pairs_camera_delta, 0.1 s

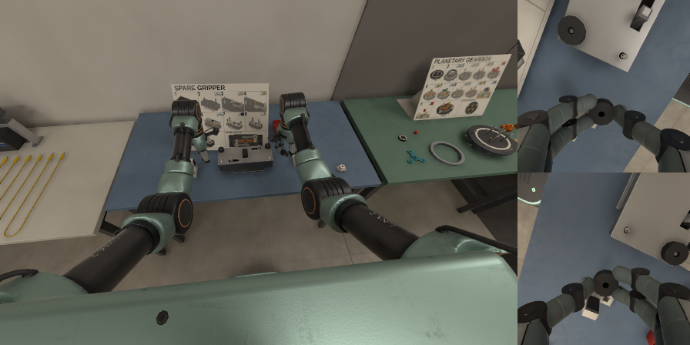R 107 -89 792, 0 54 84, -56 -69 45, 16, tips 0 -17 144, 12 17 147, -12 15 146. L -221 -60 774, 0 54 84, 46 74 -48, 15, tips 0 16 144, 12 -15 145, -12 -17 146. Base. Camera 1530, 0 -54 -84

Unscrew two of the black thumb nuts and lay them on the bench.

R: position x=+8 y=+8 z=+15 rotation rx=-0.1 ry=+11.4 rz=+17.6 grip=-15 thumb thumb_x=+0 thumb_y=+24 thumb_z=-12 index index_x=+0 index_y=-23 index_z=-10 middle middle_x=+0 middle_y=-17 middle_z=-8 | L: position x=-8 y=+11 z=+15 rotation rx=-0.1 ry=+9.1 rz=+14.0 grip=-15 thumb thumb_x=+0 thumb_y=-21 thumb_z=-11 index index_x=+0 index_y=+15 index_z=-6 middle middle_x=+0 middle_y=+20 middle_z=-9 | base forward=+0 left=+0 turn_left=+0.0
